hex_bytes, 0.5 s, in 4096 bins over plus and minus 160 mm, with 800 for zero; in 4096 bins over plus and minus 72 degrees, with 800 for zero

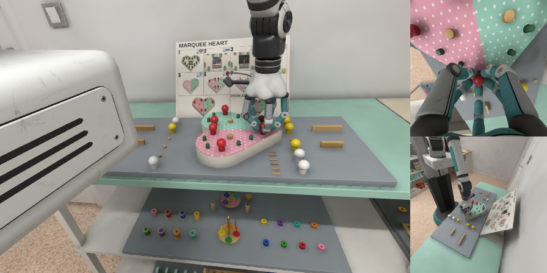R 138 293 525, 0 100 0, 97 0 26, 24, tips 0 -20 145, 19 -5 145, 12 16 146, -11 16 146, -19 -6 145. Base. Camera 1179, -4 52 85, 100 8 0

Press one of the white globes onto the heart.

6748D265E7FE7FF78CD5980080480C7F57FF80580880580D7F780280D7FA7F980D800800800
